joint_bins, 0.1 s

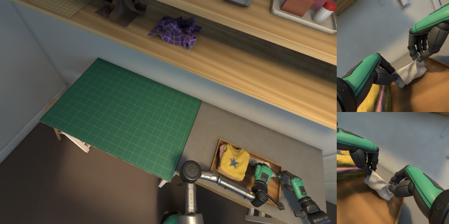R joints 91 62 -73 115 62 -27 37, 611 -86 102, 34 46 -82, 74 40 54, 0, tips 16 43 123, 21 57 125, 4 58 125, -12 50 121, -28 54 109. L joints 101 35 -85 120 18 -82 89, 598 9 102, 54 -10 -84, -84 -1 -54, 0, tips 15 -38 125, 18 -53 126, 5 -50 126, -13 -47 122, -28 -49 110. Torso joints 128. Base. Camera 133 472 1007, 47 16 -87, 51 -85 12

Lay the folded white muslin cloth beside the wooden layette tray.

125 130 129 131 122 131 132 0 128 128 128 128 128 128 128 128 128 128 128 128 128 128 128 127 128 127 129 126 126 129 1 128 128 128 128 128 128 128 128 128 128 128 128 128 128 128 128 128 128 128
